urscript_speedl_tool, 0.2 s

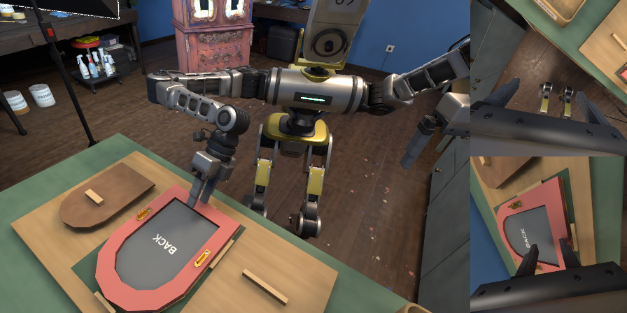R -69 459 379, -36 84 -40, 49 54 69, 42. L 374 266 308, 0 100 0, -98 0 19, 110. Base. Camera 1333, 3 64 77, 100 -4 0

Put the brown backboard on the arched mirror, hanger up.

speedl(in_tool([0.007, -0.021, -0.022, 0.01, -0.04, -0.31]), a=5) # right
rq_move(158) # right
speedl(in_tool([0.000, 0.000, 0.000, 0.00, 0.00, 0.00]), a=5) # left
rq_move(0) # left
set_base([0.000, 0.000, 0.00])
